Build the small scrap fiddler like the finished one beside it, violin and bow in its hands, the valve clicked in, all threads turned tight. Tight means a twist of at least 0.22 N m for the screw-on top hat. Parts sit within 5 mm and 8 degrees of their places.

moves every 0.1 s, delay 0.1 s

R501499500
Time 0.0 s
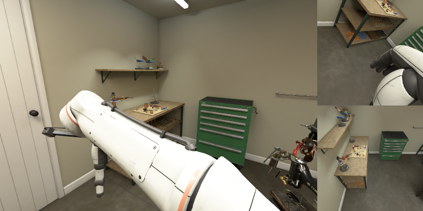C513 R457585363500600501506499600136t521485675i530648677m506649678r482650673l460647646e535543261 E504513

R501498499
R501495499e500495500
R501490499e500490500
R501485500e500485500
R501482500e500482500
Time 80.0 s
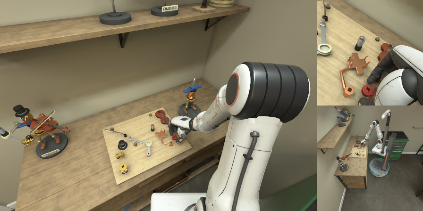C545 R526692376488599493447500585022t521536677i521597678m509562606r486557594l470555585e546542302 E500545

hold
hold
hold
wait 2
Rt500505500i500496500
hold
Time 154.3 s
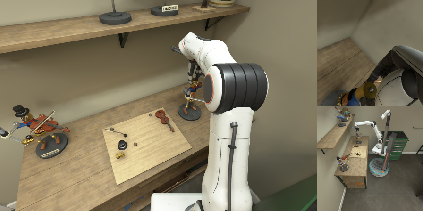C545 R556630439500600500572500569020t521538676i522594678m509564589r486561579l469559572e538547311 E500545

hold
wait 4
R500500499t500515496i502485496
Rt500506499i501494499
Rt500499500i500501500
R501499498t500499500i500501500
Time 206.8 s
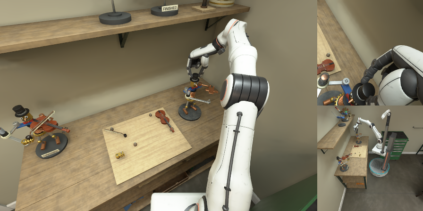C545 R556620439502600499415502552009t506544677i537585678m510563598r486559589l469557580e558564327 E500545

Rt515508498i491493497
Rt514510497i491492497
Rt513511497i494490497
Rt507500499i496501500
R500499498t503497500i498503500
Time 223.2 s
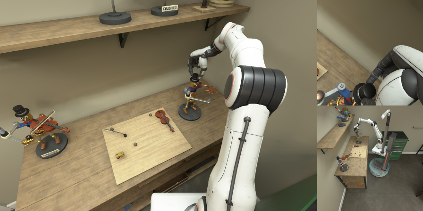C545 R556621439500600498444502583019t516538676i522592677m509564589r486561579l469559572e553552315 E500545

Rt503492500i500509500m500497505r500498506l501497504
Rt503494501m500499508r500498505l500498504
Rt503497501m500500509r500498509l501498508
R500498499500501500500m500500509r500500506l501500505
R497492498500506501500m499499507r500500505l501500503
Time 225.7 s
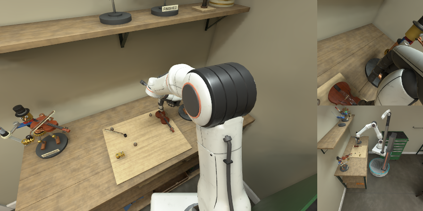C545 R512667414492599510575500566030t521531677i522602678m509562605r486557594l470555585e524543303 E500545

R499525492501514500500
R499510495
R501501497500502500500
R501499499
hold
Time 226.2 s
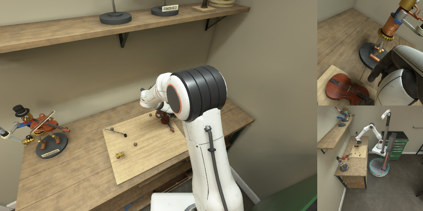C545 R512679410494599514588499547030t521531677i522602678m509562605r486557594l470555585e519549310 E500545

Rt500495500i499505501
R501501499t500490500i499510501
R501503499t500488500i499511500
R501504499
R501503499i500503500
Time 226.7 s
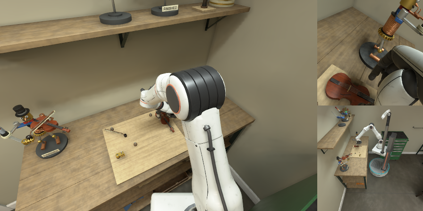C545 R512681410494599513588499547043t521522677i521611678m509562606r486557594l470555585e519549310 E500545

R501503499
R501506499
R501515499
R501522499
R501521499
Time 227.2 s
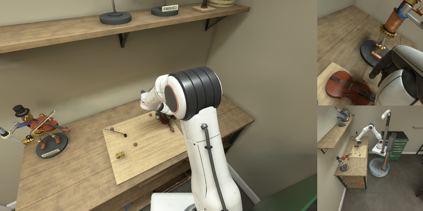C545 R512685410494599513588499547048t521518677i521614678m509562606r486557594l470555585e518551313 E500545

R501514499
hold
R501500499
hold
hold
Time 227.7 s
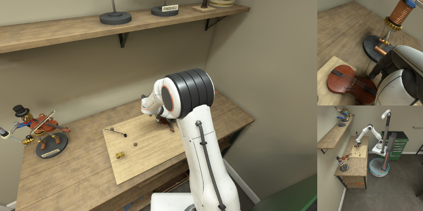C545 R512692410494599513588499547049t521518677i521614678m509562606r486557594l470555585e516554316 E500545

Rt500506500i500496500
Rt500507500i500495500
Ri500495500
Rt500505500i500494500
Rt500504500i500494500
Rt500504500i500494500
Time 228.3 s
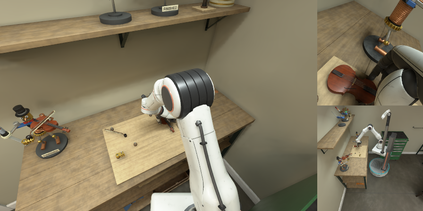C545 R512692410494599513588499547038t521525677i521607678m509562606r486557594l470555585e516554316 E500545

Rt500505500i500493500
Rt500502499i500497499
Rt501513498i501487498m500500497r500500498l500501498
Rt502523496i503478495m500499495r500500496l501500496
R500498499t503529494i504473493r500500496l501501496
R500495499i503474493m500500495r500500496l501501496
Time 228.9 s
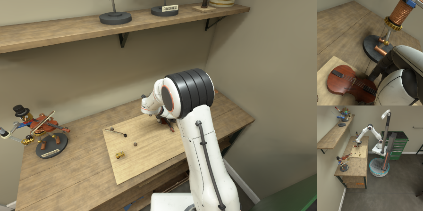C545 R512692410494599513588499547033t521527677i522603678m509561602r486557591l470556582e516554316 E500545

R501491499t503530494i503472493m500500495r500500496l501501496
R501486499r500500496
R501482499m500500496r500501496l500501497
R501477500m500500496r499501496l500501497
R501478499
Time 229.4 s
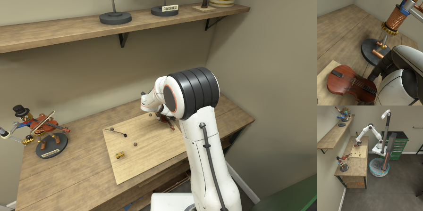C545 R512685410494599513588499547033t521527677i522602678m509561595r486558585l470557576e518552313 E500545

R501486499m500501496r499501496l500501497
hold
R500499500
Rm500502498r500502499l500501499
R501496499
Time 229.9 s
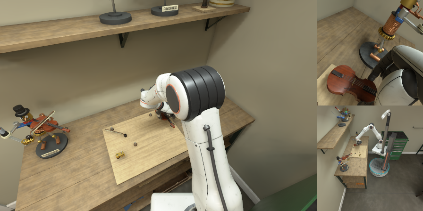C545 R512681410494599513588499547033t521527677i522602678m509562590r486558580l469559573e519549310 E500545

R502489499
R503480499r500502499
R504469500
R506458501
R507447501499499501500
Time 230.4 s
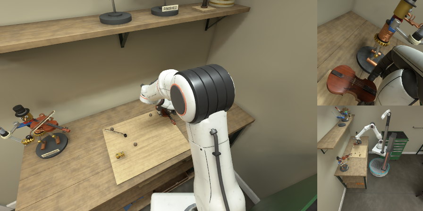C545 R513670411494599514588499547034t521527677i522602678m509564589r486561579l469560572e521546306 E500545

R508440501
R510437501500498500500
R514438501500496500500
R521441502500493500500
R529444503501489500500
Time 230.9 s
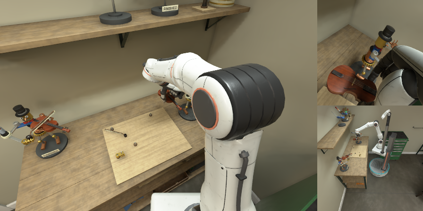C545 R519638412493599513586500552034t521527677i522602678m509564589r486561579l469560572e528538292 E500545

R540452504501483501500
R548462504501479502500
R552470504501479502500
R553475504502482501500
R555478503502486501500
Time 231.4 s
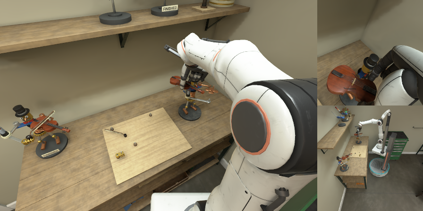C545 R542616414486599510563501577034t521528677i522602678m509564589r486561579l469560572e538533278 E500545

R559479502501490501500
R561483503501493500500
R562488504501494500500
R559503508501493500500
R553520513501491500500
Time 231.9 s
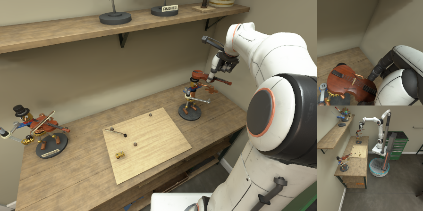C545 R574607416483598509549500587034t521528677i522602678m509564589r486561579l469560572e544534280 E500545

R542538519501489500500
R530547521501489500500
R519543518501491500500
R511531512501494500500
R505516505502497500500
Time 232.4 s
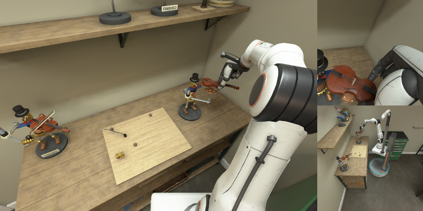C545 R592627426481598505531501595034t521528677i522602678m509564589r486561579l469560572e555541297 E500545

hold
R498499499501500499500
hold
hold
R498501499
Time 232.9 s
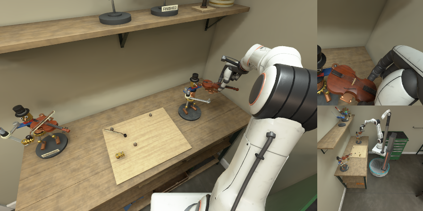C545 R593630427481598506530500596034t521528677i522602678m509564589r486561579l469560572e557542299 E500545

R497502498500501499500
R498504498
R499504499
R500504499
R499504499
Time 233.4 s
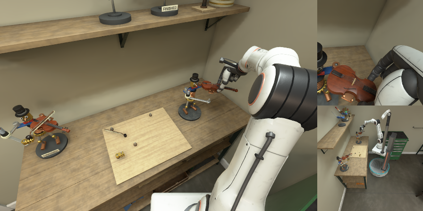C545 R593632427482598506530500595034t521528677i522602678m509564589r486561579l469560572e557542299 E500545

R499504499
R500504499
R500505499
R499505499
R499505499
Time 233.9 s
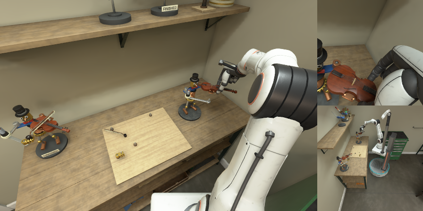C545 R592635427482598506530500595034t521528677i522602678m509564589r486561579l469560572e557543300 E500545

R500504499
R500504499
R500504499
hold
R499500499
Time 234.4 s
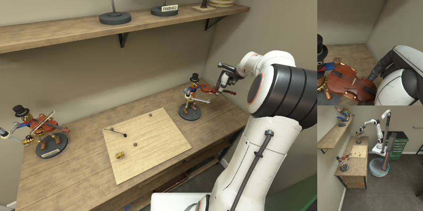C545 R592638427482598506530500595034t521528677i522602678m509564589r486561579l469560572e557543301 E500545

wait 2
Rt503528494i503474494
Rt502520497i501484498m500500501
Rt501504502i500499502m500499504r499499502
Rt500478503i499523503m500499508r500496504l501498503
Rt500468500i500540498m500501510r500499507
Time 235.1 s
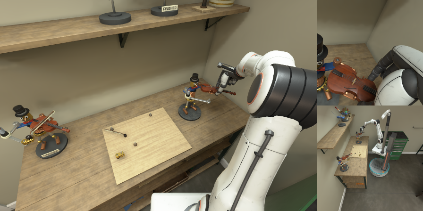C545 R592638427482598506530499595035t522528677i521604679m509564590r486561580l469560572e557543301 E500545

Rt500465497i500537496m500500509r500497508l501497509
Rt500477496i501521496m500500508r500499505l501498508
Rt500486497i501509498m500498506r500500503
Ri500504499r500500503
Rr500500503l500500502
